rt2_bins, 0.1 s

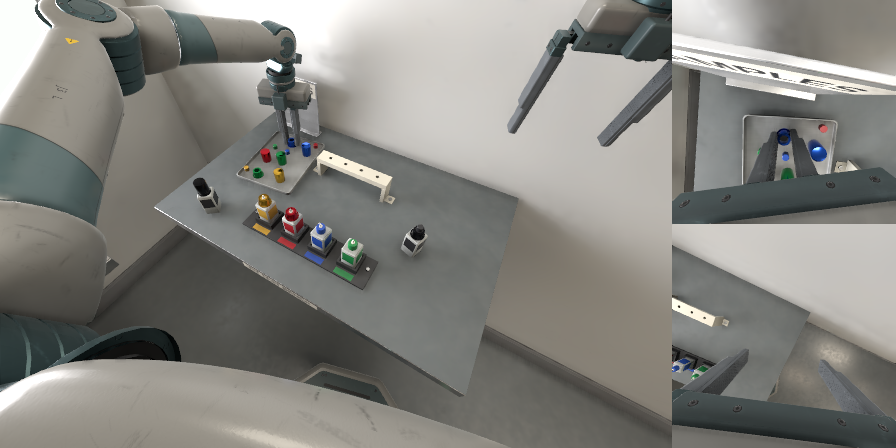R 584 -242 268, 0 0 -100, 0 -100 0, 128. L 750 313 23, 0 0 -100, 4 -100 0, 23. Base. Camera 127 18 536, 56 14 -81, 25 -97 0

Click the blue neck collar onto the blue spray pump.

0 128 128 128 128 128 128 0 127 127 137 128 128 128 255 128 128 128
